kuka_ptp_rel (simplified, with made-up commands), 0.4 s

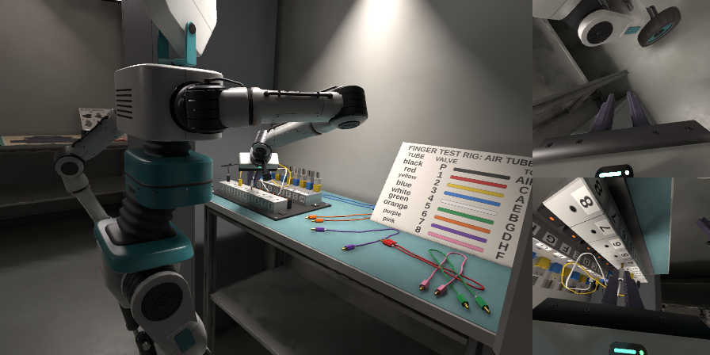R joints 95 28 -116 127 30 -35 68, 388 87 939, 32 69 -64, -91 42 -1, 12. L joints -51 17 11 73 113 -27 -31, 64 372 513, 49 -19 -85, -77 36 -52, 30. Torso joints 377. Base. Camera -250 -860 1207, 58 78 -21, 81 -59 5

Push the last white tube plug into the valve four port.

R: PTP_REL {A1 -1.00, A2 0.06, A3 -0.05, A4 -0.18, A5 -0.96, A6 -0.17, A7 0.00}
R: GRIP(0.3)
